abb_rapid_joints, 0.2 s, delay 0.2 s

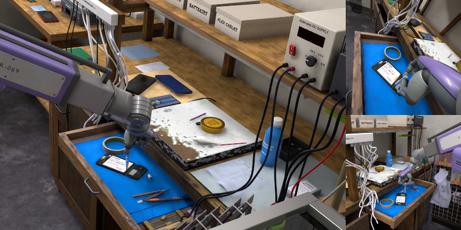R joints -29 64 83 37 -61 -75, 450 338 88, -16 -9 -98, 1 100 -9, 0, tips 18 39 103, 20 56 103, 7 33 70, -8 29 64, -17 31 56. Torso joints 698. Camera 773 -900 934, -14 87 -48, 97 21 10
MoveAbsJ [-28.7,64.5,83.2,36.8,-60.5,-75.0], vmax, fine, tool0;
g_MoveTo 0.0;
Set_thumb [18.2,39.2,103.1];
Set_index [19.5,55.6,103.3];
Set_middle [6.8,32.6,70.1];
Set_ring [-7.5,29.2,64.0];
Set_little [-16.9,31.1,56.5];
Set_torso [697.7];

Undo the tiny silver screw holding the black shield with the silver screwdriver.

MoveAbsJ [-29.5,66.2,121.4,33.9,-73.6,-91.4], vmax, fine, tool0;
Set_thumb [20.8,57.9,88.3];
Set_index [22.5,40.7,92.7];
Set_middle [6.8,32.6,70.0];
Set_ring [-7.8,29.4,62.8];
Set_little [-16.2,31.2,56.9];
